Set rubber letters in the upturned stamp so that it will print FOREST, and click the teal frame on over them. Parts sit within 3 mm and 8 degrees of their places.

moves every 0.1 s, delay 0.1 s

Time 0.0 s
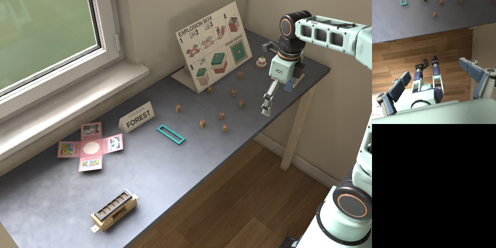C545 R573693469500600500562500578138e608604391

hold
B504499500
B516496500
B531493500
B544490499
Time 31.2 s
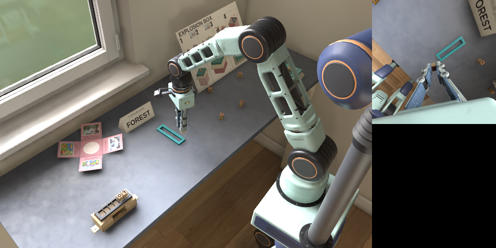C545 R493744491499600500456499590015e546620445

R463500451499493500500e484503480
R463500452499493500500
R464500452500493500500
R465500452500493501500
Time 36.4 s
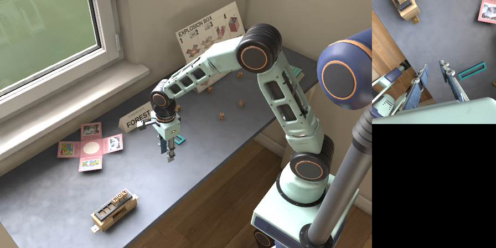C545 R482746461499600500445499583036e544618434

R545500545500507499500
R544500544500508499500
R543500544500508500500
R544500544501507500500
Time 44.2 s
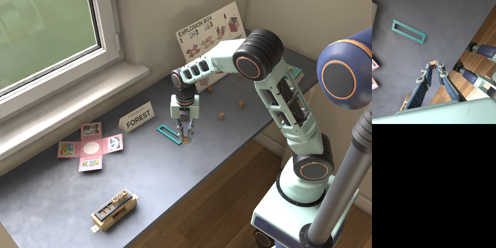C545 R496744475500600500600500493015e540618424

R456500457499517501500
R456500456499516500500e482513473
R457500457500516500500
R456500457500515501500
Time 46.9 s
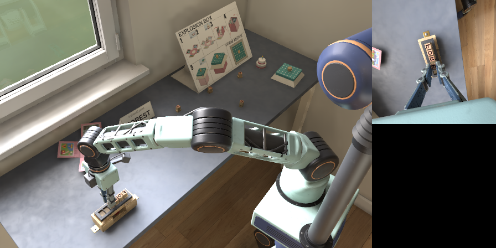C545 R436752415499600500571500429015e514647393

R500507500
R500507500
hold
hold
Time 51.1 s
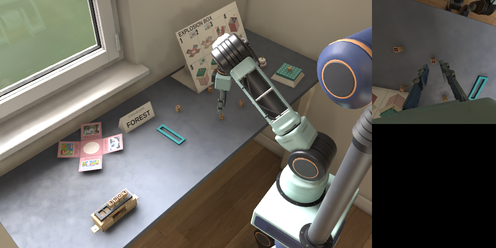C545 R538758535499600500473499404036e531642461

hold
hold
hold
hold
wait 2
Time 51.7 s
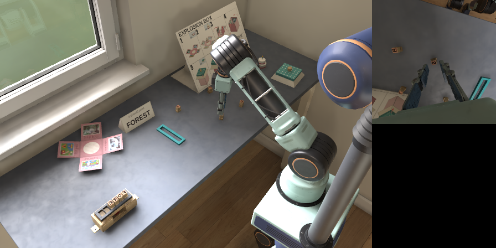C545 R538760535499600500473500404036e531643461

hold
R499506499500501500491
R499513499
R500515500
R501514501
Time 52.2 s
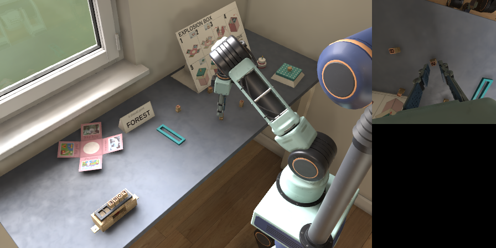C545 R537762535499600500472500404030e531644462

R500510500
R500507500
hold
R500501500
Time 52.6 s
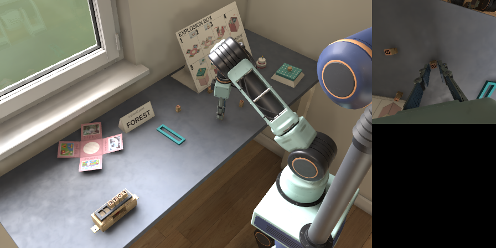C545 R538767535499600500472500404027e530646464

hold
R500500500500500499473
hold
R500500500500500500500
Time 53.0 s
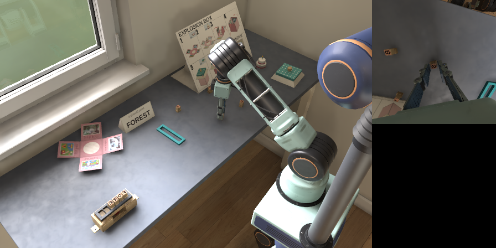C545 R538767535500600500472500404027e530647463

hold
hold
hold
hold
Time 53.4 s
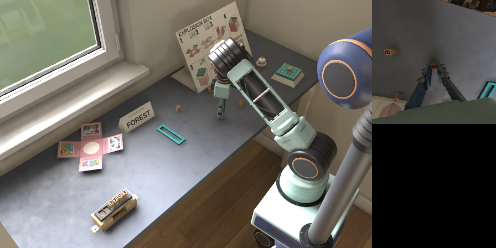C545 R538767535500600500472500404015e530647463

hold
hold
hold
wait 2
R500493500
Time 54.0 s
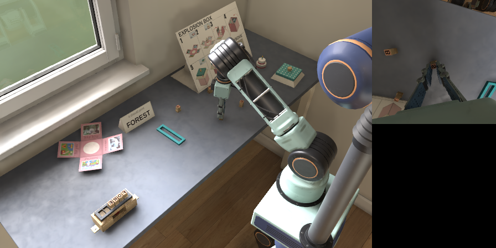C545 R538767535500600500472500404015e530647463

R499483499
R498468497500497500500
R494458493500494500500
R485456482500493500500
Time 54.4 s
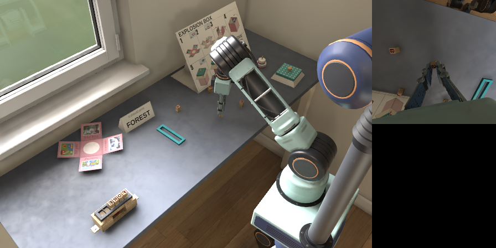C545 R537762535500600500473500404015e531642460

R475462471499492500500
R468476462499490499500e496482462
R463491457499490499500e493487463
R461499455499490500500e494489465
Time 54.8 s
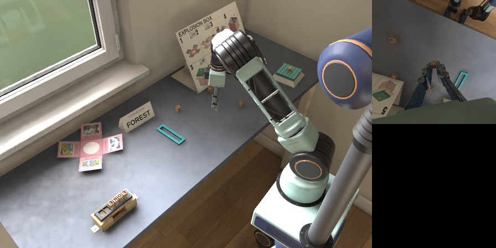C545 R528744523499600501486500401015e532631446

R461500455499489500500
R462500455500489500500
R462500455500489500500
R462500455499489500500
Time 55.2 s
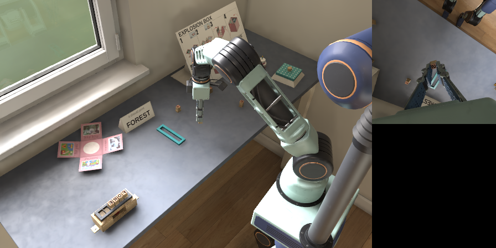C545 R513743506500600500501500400015e530627431

R463501456499489500500
R461500455499488501500
R462500456500488501500
R461500455500488500500
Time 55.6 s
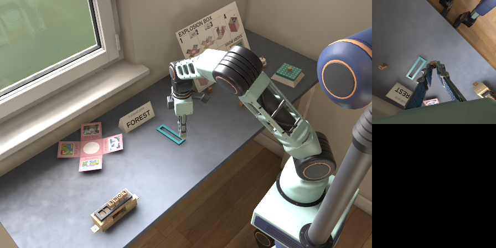C545 R496744486500600500518500402015e529625419

R461500455499489500500
R462500455499489500500
R462500455499488501500e494507478
R462500455500488501500e493509478
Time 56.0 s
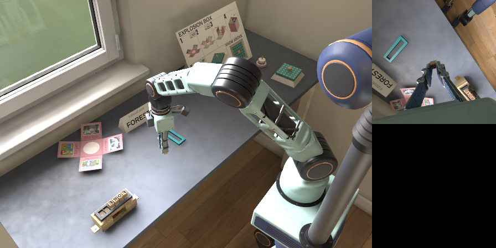C545 R477743464500600500537500407015e528626409

R463501456500489500500
R462500456500490500500
R461500455499490501500
R461500455499490501500
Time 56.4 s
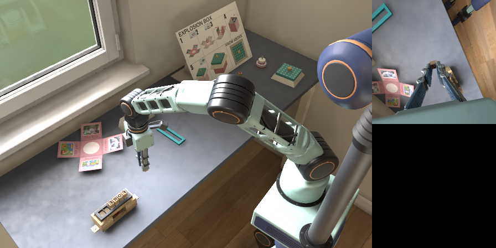C545 R460743444500600500552500415015e524631400

R462500455500490501500
R463501457500491501500
R464501458499492501500
R470503465499493500500
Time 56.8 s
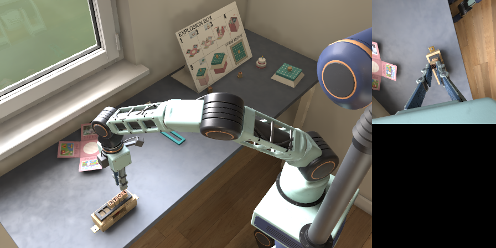C545 R443743424500600500564500423015e518639394

R477505473500495500500
R486508484500497501500
R494509493
R498505499499499501500
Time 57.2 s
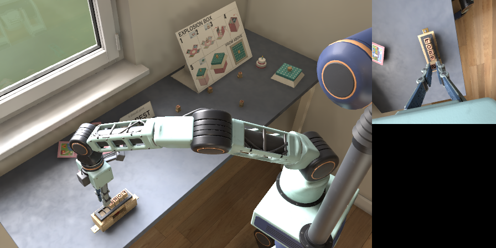C545 R433746412500600500570500429015e513647392

hold
hold
hold
hold
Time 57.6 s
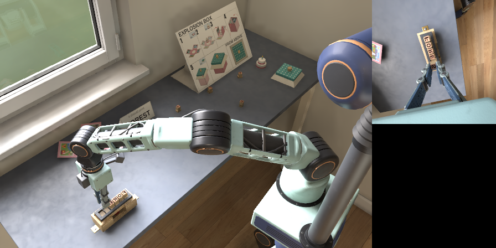C545 R432747411499600499571500429015e513648392

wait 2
R501505500
R501510500
R500512500
R500511500
R500509500
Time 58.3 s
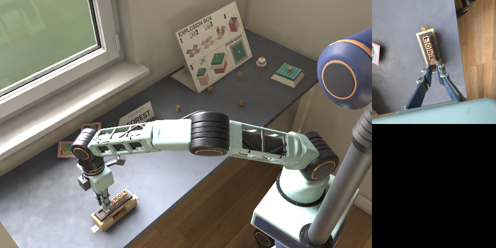C545 R432750411499600499571500429015e512649392

R500508500
R500507500
R500507500
hold
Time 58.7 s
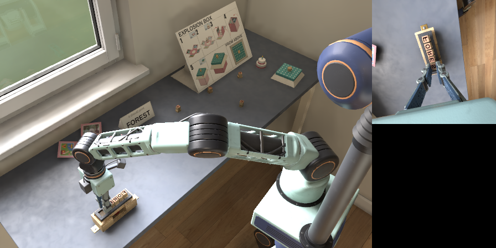C545 R432754411499600499571500429015e512650392

R500501500
hold
hold
R500500500500501500510
hold
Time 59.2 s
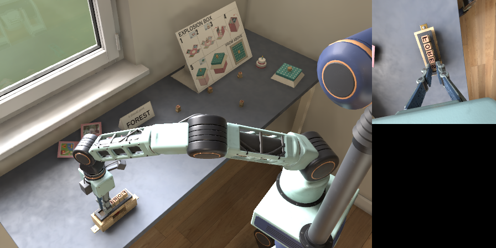C545 R432755411499600499571500429015e511651392

hold
hold
hold
hold
R500492500500499500511
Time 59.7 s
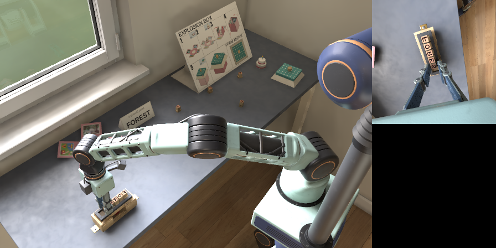C545 R432755411499600499570500429025e511651392

R501484503
R508480518500495500500e506487505
R516482535500490499500
R521488548500487499500
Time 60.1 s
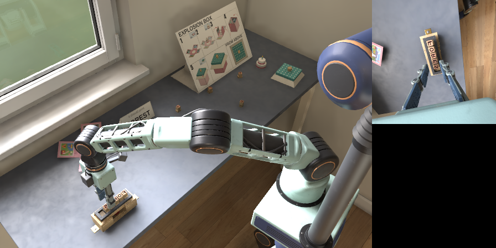C545 R435749417499600500574500433036e513647393

R523495555500485500500
R524500555500484500500
R525500556500483500500
R525500556500482499500
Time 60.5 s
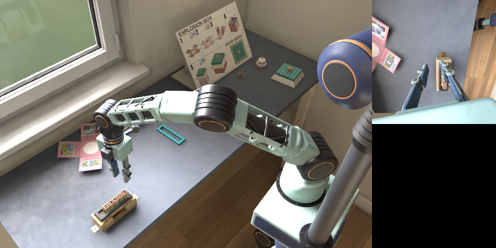C545 R444746437499600499586500449036e516639404

R524500555501481499500
R524500556501480500500
R524500555500480500500
R524500556500481500500
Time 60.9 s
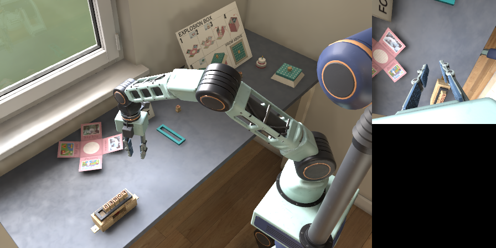C545 R456746465500600500598500480036e519636418

R524500556500480500500e505501531
R524499555501480500500
R525500556501480500500
R524500556500480500500
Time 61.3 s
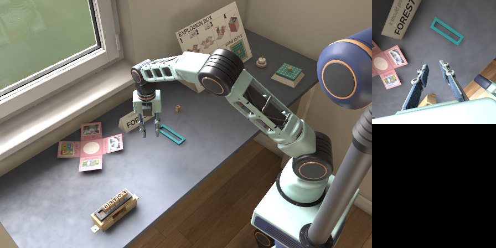C545 R467746490500600500599500510036e521636433

R524500557500480500500
R524501555501481500500
R525500556501481500500
R524500556500482500500
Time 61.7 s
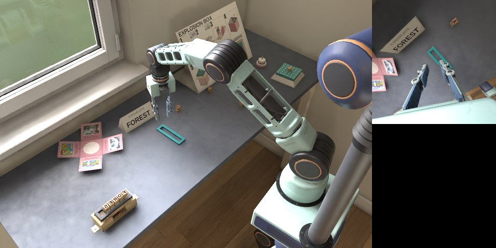C545 R478746515500600500592500539036e526639449

R524501557500483500500
R523507554501484500500
R521513549501485500500
R515522535501488500500
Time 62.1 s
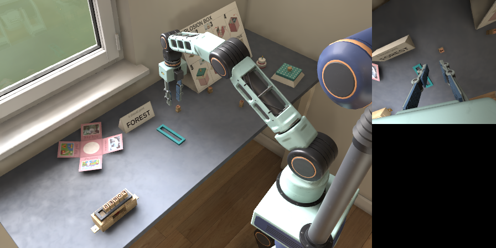C545 R488748539500600500579500561036e531648466

R508527519501492501500
R502523507501495501500
R500515501
R500506500500499500500
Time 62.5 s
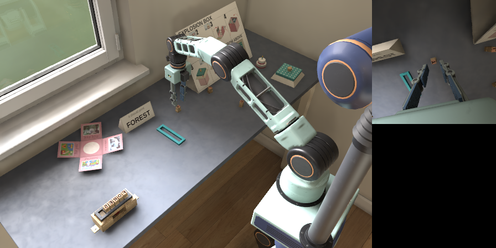C545 R491758547499600500572500570036e533658475

hold
hold
hold
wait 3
R500507500500499500491
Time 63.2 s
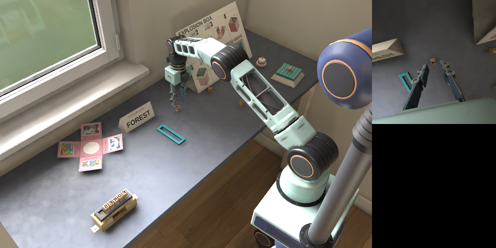C545 R491759547499600500571500570036e533659475

R500513500
R500516500500499500500
R499514500
R500511500
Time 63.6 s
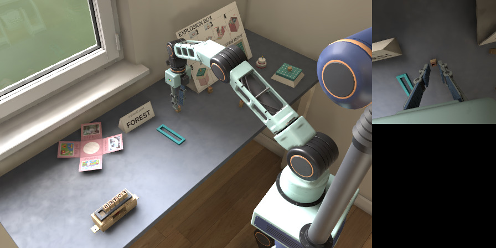C545 R491764547500600500570500571027e532661476

R500507500
R500503500
hold
hold
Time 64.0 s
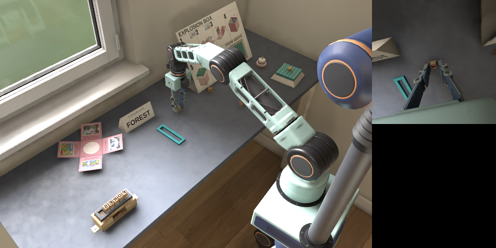C545 R491767546499600500570500571027e532663476

R500500500500500500473
hold
hold
hold
hold
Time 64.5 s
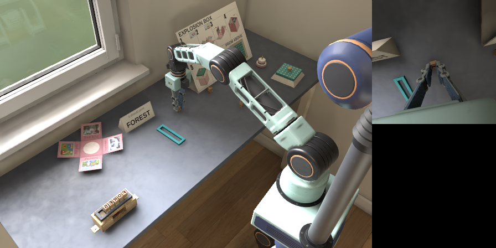C545 R491767546499600500570500571015e532663476

hold
hold
hold
hold
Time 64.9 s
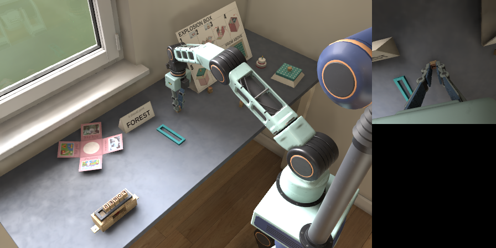C545 R491767546499600500570500571015e532663476

hold
R500492500
R499482499500501500500
R498468496500505500500
R496458491500509499500e498478484
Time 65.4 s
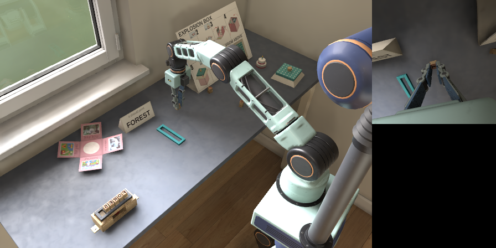C545 R491763546499600500571500571015e532660476

R490456478500512499500
R484464463500513500500
R479478453500514500500
R477491448499516499500
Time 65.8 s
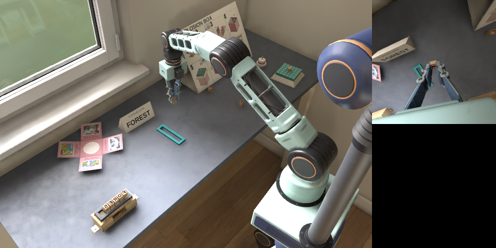C545 R487746537499600501581500558015e531647465

R475499445499517499500
R476500447500517500500
R476499445500518500500
R476500445499518500500
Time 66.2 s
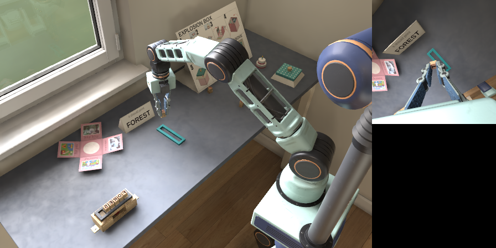C545 R476744514500600501593500536015e527639450

R475500446499518500500
R476500447499518500500e490496465
R476500446500519500500
R476500445500519500500
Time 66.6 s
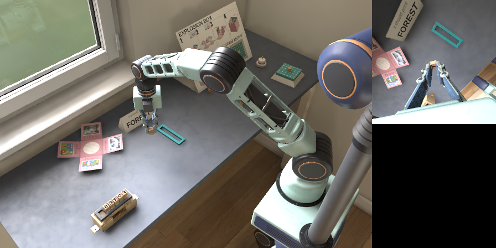C545 R464744486500600500600500505015e522635434

R475500446499518500500
R475500446499518500500
R476500446499518500500
R476500446500518500500
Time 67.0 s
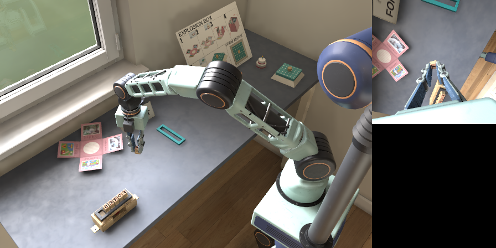C545 R453744462500600500597500477015e519635420

R476500447500518500500
R475501446500517500500
R475500445500517501500
R476500446500516501500
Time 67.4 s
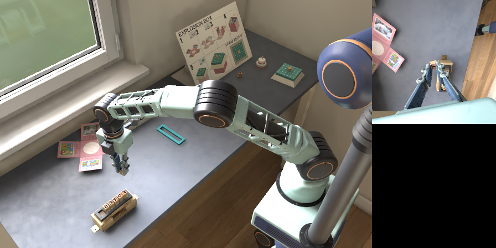C545 R443744438500600500588500452015e516639406

R476500446499515501500
R477502449499513500500
R480503457499511500500e493519479
R485505467500508501500e493517483
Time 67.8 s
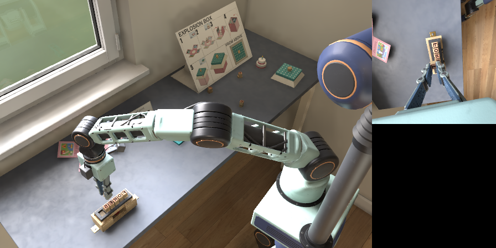C545 R432744415500600500575500434015e514645396

R491507481500505501500
R496508492
R499505499499501500500
hold
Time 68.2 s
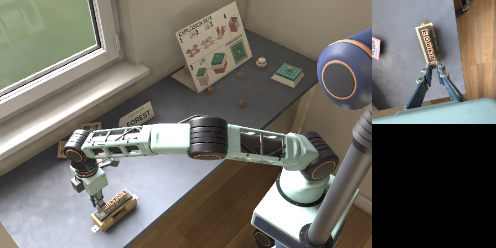C545 R429747408500600500571500430015e512651391

hold
R500500500
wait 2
R500505500501501500500
R500509500501501501500
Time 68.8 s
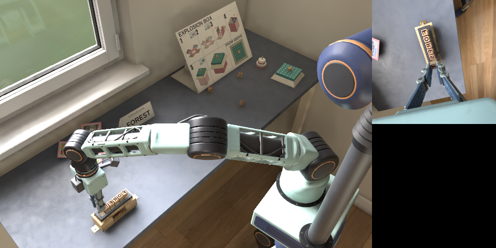C545 R429747408500600500571500429015e511651391

R500512500
R500511500
R500510500
R500508500
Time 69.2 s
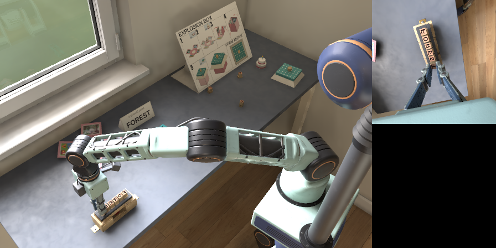C545 R429752408499600500570501429015e511652390

R501508500
R501507500
R500504500
hold
